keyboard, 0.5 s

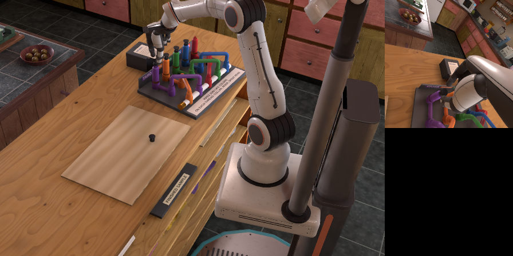R -104 1058 1669, 1 100 -1, -46 1 89, 17, tips 21 39 177, 22 94 178, 9 61 103, -14 58 91, -31 56 82. Base. Camera 1234, 3 65 76, 100 -5 0

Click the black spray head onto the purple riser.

> a1 r7 w1 i1 j1 x1 thumb 0 3 0 index 0 -1 0 middle 1 1 1 ring 0 0 2 little 0 0 1
